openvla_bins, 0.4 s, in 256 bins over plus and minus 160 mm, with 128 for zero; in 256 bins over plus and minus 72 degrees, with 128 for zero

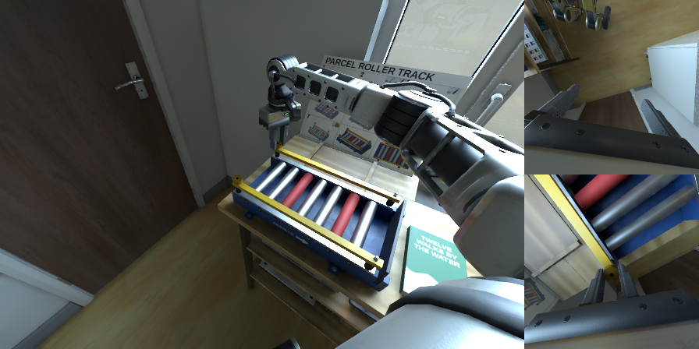R 49 -99 609, 0 73 69, -83 38 -40, 25. L -428 23 137, 0 72 69, -92 27 -28, 110. Base. Head -23 44. Camera 451, 0 -73 -69

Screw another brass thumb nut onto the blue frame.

128 128 128 128 178 176 1 128 128 128 128 128 128 255 128 128 128 128 128
